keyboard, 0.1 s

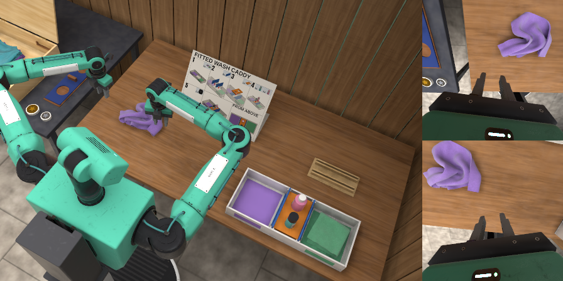R -126 1366 976, 2 100 0, 99 -2 -15, 33. L -388 1364 1122, 0 100 -2, 81 -1 -58, 32. Base. Camera 1562, 5 84 55, 100 -6 0

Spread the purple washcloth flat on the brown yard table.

R> a4 f13 w10 q6 L> d16 f13 w8 q2
